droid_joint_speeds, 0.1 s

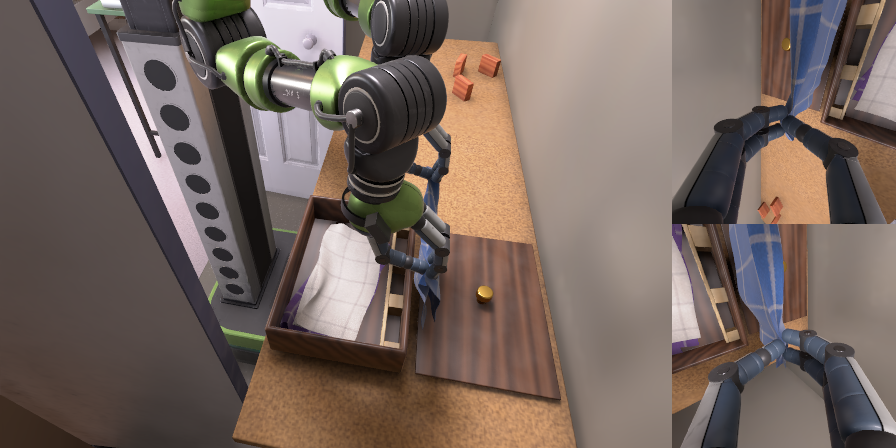R joints 39 -7 113 -4 -110 -41, 407 -434 1034, 57 0 -82, 82 1 57, 0, tips 0 -8 143, 12 6 145, -12 5 145. L joints -61 24 74 5 -101 63, 406 -245 1035, 56 1 -83, -83 -1 -56, 0, tips 0 7 143, 12 -5 145, -12 -5 145. Torso joints 833. Base. Camera 354 -759 1451, -14 66 -74, 98 20 0

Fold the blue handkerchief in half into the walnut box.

[-0.17, 0.17, -0.26, -0.05, 0.01, 0.15, 1.00, 0.000, 0.000, 0.000, 0.000, 0.000, 0.000, 0.000, 0.000, 0.000, 0.12, 0.12, -0.30, 0.04, 0.14, -0.13, 1.00, 0.000, 0.000, 0.000, 0.000, 0.000, 0.000, 0.000, 0.000, 0.000, 0.000, 0.000, 0.000, 0.00]
